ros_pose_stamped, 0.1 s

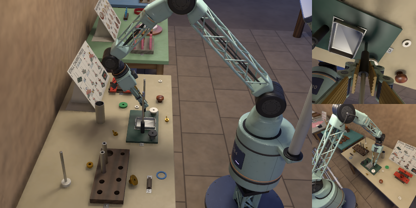R 586 -330 122, -51 0 -86, -1 -100 0, 20. Base. Camera 932 1166 1185, -22 -79 -57, -97 24 4
pose: {position: {x: 0.5864, y: -0.3302, z: 0.1216}, orientation: {x: -0.965, y: 0.004, z: 0.263, w: 0.001}}
gripper: {position: 0.0204}
base: {forward: 0.0000, left: 0.0000, turn_left: 0.000}

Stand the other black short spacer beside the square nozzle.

pose: {position: {x: 0.5868, y: -0.3306, z: 0.0917}, orientation: {x: -0.966, y: 0.003, z: 0.258, w: 0.000}}
gripper: {position: 0.0004}
base: {forward: 0.0001, left: 0.0001, turn_left: 0.000}
